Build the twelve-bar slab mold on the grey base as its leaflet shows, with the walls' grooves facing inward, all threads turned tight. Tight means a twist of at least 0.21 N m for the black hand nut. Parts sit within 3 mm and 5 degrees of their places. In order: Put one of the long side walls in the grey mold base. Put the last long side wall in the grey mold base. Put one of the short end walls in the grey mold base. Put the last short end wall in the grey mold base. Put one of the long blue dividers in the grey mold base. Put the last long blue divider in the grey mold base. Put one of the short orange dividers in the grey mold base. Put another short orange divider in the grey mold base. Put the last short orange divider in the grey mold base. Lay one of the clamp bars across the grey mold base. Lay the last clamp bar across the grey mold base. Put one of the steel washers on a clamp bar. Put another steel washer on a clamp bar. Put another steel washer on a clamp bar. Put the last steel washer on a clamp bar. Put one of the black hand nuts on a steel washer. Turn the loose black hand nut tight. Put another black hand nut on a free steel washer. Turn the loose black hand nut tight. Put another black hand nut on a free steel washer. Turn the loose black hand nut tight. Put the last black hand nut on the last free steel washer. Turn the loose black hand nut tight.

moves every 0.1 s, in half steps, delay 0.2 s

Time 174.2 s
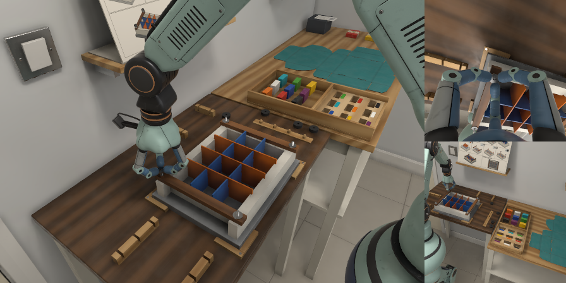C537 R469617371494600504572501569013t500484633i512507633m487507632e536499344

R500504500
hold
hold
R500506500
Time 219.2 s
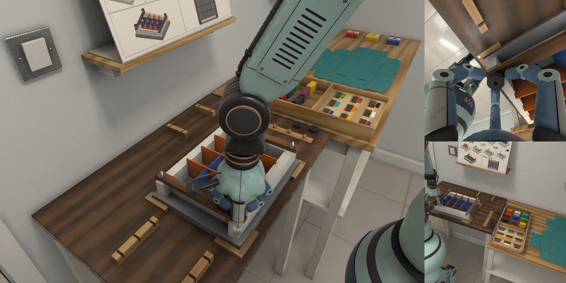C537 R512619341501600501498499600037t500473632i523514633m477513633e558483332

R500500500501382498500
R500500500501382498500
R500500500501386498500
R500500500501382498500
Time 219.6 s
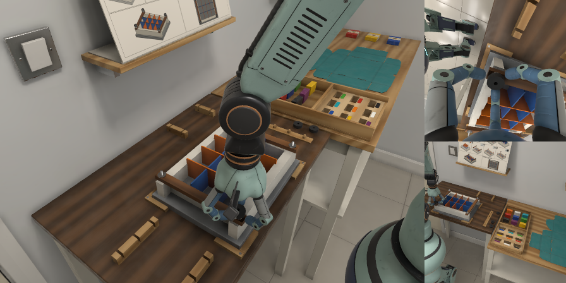C537 R512619341500600501420499560037t500473632i523514633m477513633e558483332

R500500500501384498500
R500500500501384498500
R500500500501382498500
R500500500501384498500
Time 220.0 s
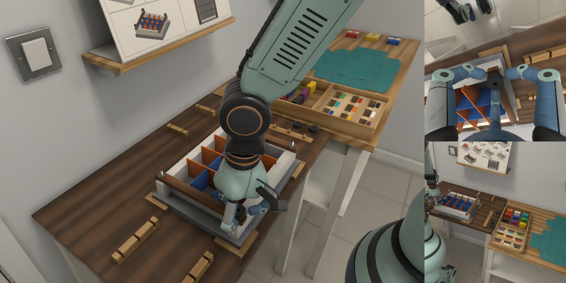C537 R512619341500600501403500477037t500473632i523514633m477513633e558483332

R500500500501384498500
R500500500501384498500
R500500500501382498500
R500500500501384498500
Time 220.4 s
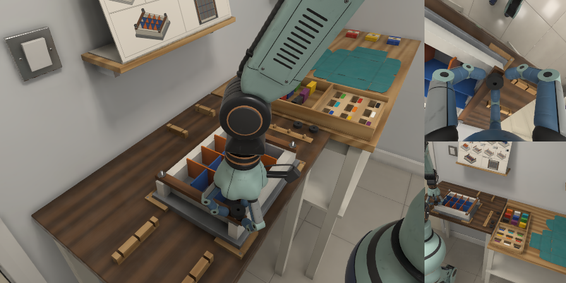C537 R512619341500600501457501410037t500473632i523514633m477513633e558483332

R500500500501384498500
R500500500501384498500
R500500500501382498500
R500500500501392498500
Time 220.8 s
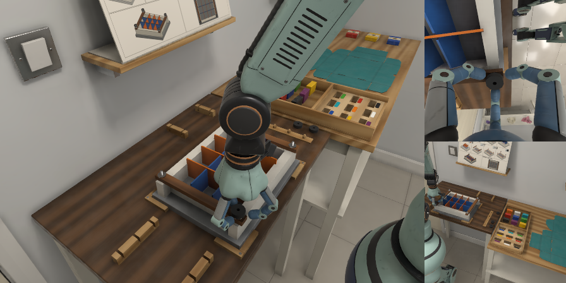C537 R512619341500600501543501410037t500473632i523514633m477513633e558483332

R502500501501434498500
R502500501500476500500
R500500500
hold
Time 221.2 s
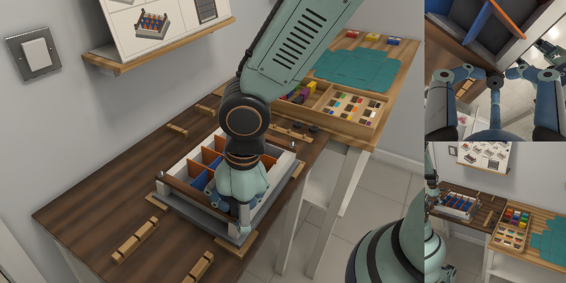C537 R512619341501600501592500461037t500473632i523514633m477513633e558483332

Rt500505500i495497500m504497500
hold
Rm505497500
Rt500503500i495497500m505497500
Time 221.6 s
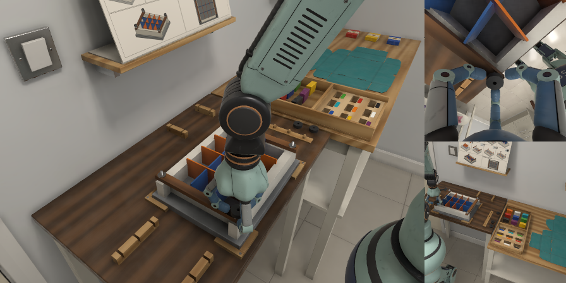C537 R512619341500600501593500463033t500475632i522513633m479512633e558483332

Rt500498500i495497500m505497500
Rt500498500i499499500m501500500
Rt500506496i491495493m510495493
Rt500515491i482490484m519490484
R500500500500508500500t500519487i476486477m525486477
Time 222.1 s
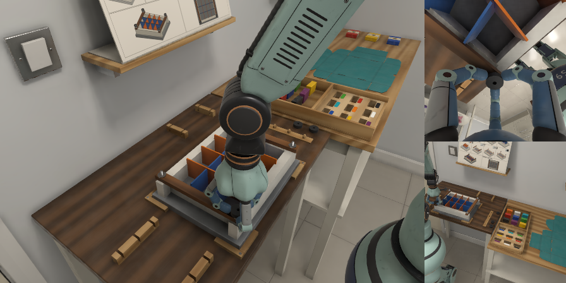C537 R512619341500600501593500463027t500476633i518510634m483510634e558483332

R500498500500548500500t500517489i476487480m523487479
R500498500499592502500t500516490i477488481
R500498500499612502500m522486480
R500498500499616502500
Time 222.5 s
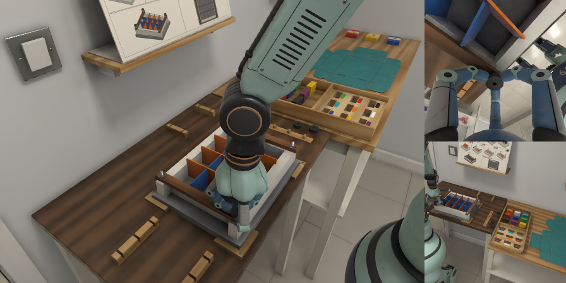C537 R512619341500600501586500449022t500480631i517507631m485509631e558483332

R500498500500614500500i477490482
R500498500500612500500
R500498500499614502500
R502498501499616502500
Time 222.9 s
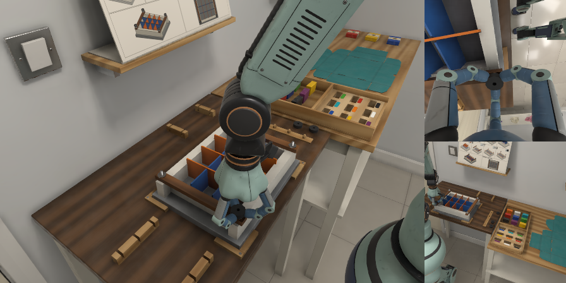C537 R512619341500600501518501402022t500480631i517508631m484509631e558483332

R502498501499614502500
R502498501499614502500
R502498501499614502500
R502498501499614502500
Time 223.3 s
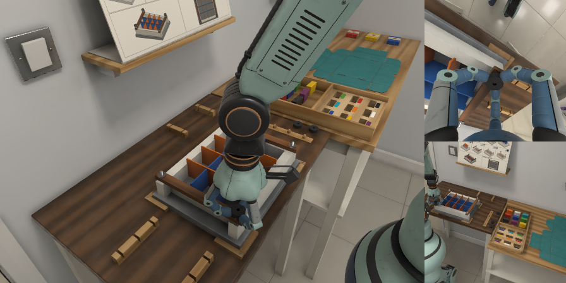C537 R512619341500600501436501423022t500480631i516508631m484509631e558483332

R503498499499616502500i476490482
R503498499499616502500
R503498499499614502500
R503498499499614502500
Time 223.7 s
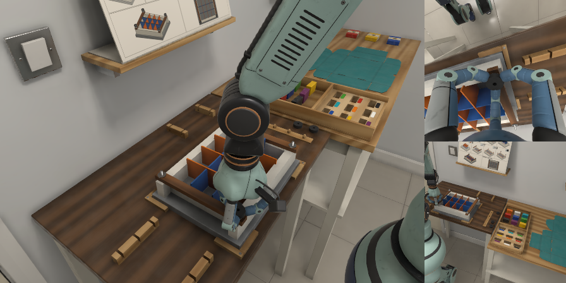C537 R512619341500600501400500499022t500480631i516508631m484510631e558483332

R503498499499616502500
R503498499500616500500
R503498499500614500500
R503498499501608503500i475492481m522484480
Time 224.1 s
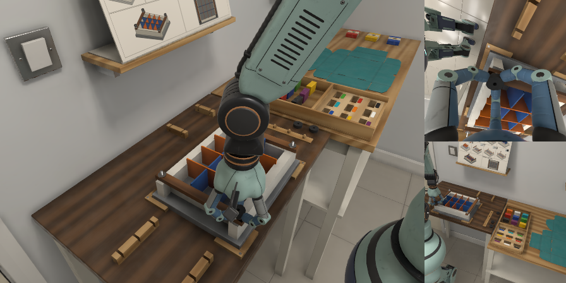C537 R512619342500600501435500576022t500481630i517508631m485510631e558483332

R503498499501566503500
R503498499500524500500
Ri473495481m520482480
R503498499500502500500
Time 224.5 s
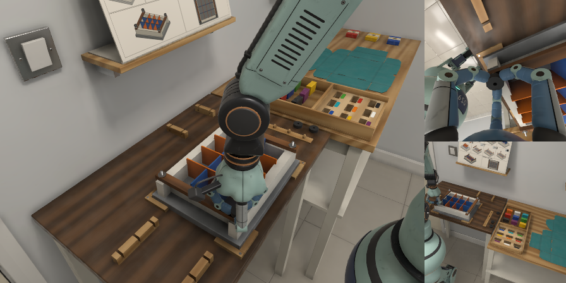C537 R512619342500600501500499600021t500481630i518506631m486512631e558483332

hold
R503498499500508500500
R503498499500540500500i472496481m520481480
R503498499500572500500
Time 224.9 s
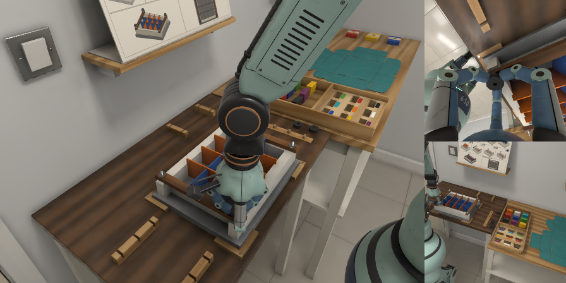C537 R512619342500600501502499600021t500481630i518506631m486512631e558483332

R503498499500570500500t500514491m520480479
R503498499499552502500
R504498497500528500500
R504498497500510500500
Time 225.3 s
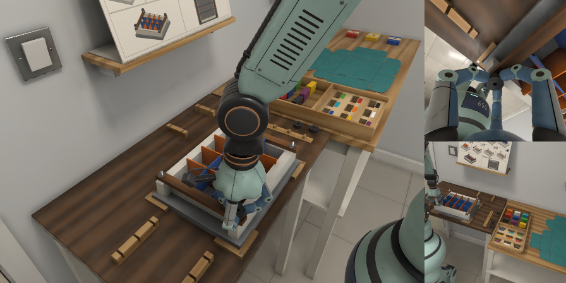C537 R512619342501600501541499591021t500481630i517507631m486512631e558483332

R499498497i478489482m517480480
hold
R499498497502508501500t500515490i480487483
R499498497502542501500
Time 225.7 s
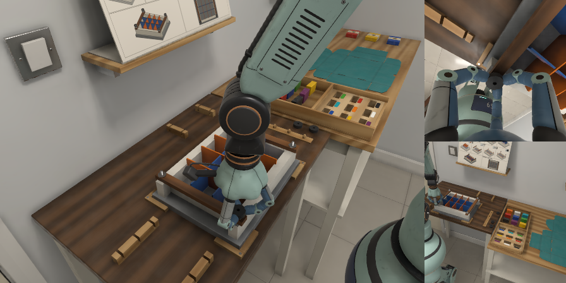C537 R512619342500600500551499586021t500480631i512514631m488512631e558483332

R499498497500574500500
R499498497500572500500m516479481
R499498497500554500500
R498498499500528500500
